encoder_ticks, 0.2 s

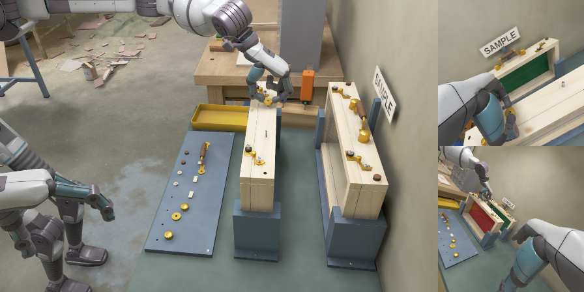R joints 74 99 -54 111 118 -34 -29, 620 -516 347, 25 15 -96, 84 46 29, 119, tips 21 -14 152, 30 130 154, 6 130 155. L joints 106 25 -81 74 58 -69 53, 933 39 261, -6 -7 -100, -100 0 6, 9, tips 25 -36 134, 27 -76 135, 9 -56 78. Torso joints 471. Base. Camera 952 -829 783, -16 77 -62, 99 15 -6
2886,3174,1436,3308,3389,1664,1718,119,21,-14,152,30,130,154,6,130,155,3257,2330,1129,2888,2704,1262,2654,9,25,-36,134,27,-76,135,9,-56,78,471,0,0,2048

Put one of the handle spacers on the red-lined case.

2886,3174,1435,3307,3389,1664,1718,119,21,-14,152,30,130,154,6,130,155,3254,2330,1129,2887,2701,1264,2654,0,25,-42,132,28,-70,132,9,-56,78,471,0,0,2048
